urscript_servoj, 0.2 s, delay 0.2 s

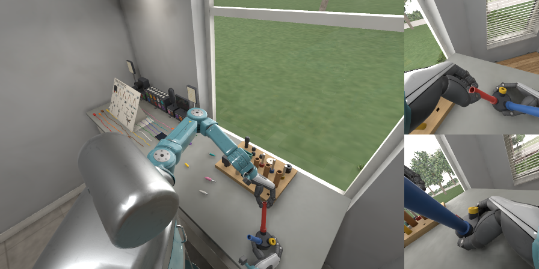R joints 55 15 -93 87 145 25 -14, 458 156 17, -3 93 -36, 100 4 1, 61, tips 15 8 124, 24 83 125, 6 84 125. L joints 83 78 -84 132 56 -54 89, 453 242 146, 1 -47 -88, -96 -25 12, 10, tips 16 -34 124, 24 -59 125, 6 -59 125. Torso joints 274. Base. Camera 286 -167 863, -11 75 -65, 99 9 -6
servoj([0.9627, 0.2575, -1.6314, 1.5132, 2.5300, 0.4392, -0.2404]) # right
rq_move(93) # right
set_thumb([0.015, 0.008, 0.124]) # right
set_index([0.024, 0.083, 0.125]) # right
set_middle([0.006, 0.084, 0.125]) # right
servoj([1.4524, 1.3633, -1.4670, 2.3112, 0.9752, -0.9421, 1.5544]) # left
rq_move(228) # left
set_thumb([0.016, -0.034, 0.124]) # left
set_index([0.024, -0.059, 0.125]) # left
set_middle([0.006, -0.059, 0.125]) # left
set_torso([0.274])
set_base([0.000, 0.000, 0.0000])

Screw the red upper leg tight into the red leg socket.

servoj([0.9649, 0.2563, -1.6333, 1.5120, 2.5345, 0.4389, -0.2407]) # right
rq_move(133) # right
set_thumb([0.016, 0.029, 0.122]) # right
set_index([0.024, 0.074, 0.124]) # right
set_middle([0.005, 0.073, 0.123]) # right
servoj([1.3987, 1.4555, -1.5114, 2.1749, 1.4027, -0.4605, 0.5920]) # left
rq_move(255) # left
set_thumb([0.014, -0.038, 0.123]) # left
set_index([0.023, -0.056, 0.124]) # left
set_middle([0.006, -0.057, 0.124]) # left
set_base([0.000, 0.000, 0.0001])
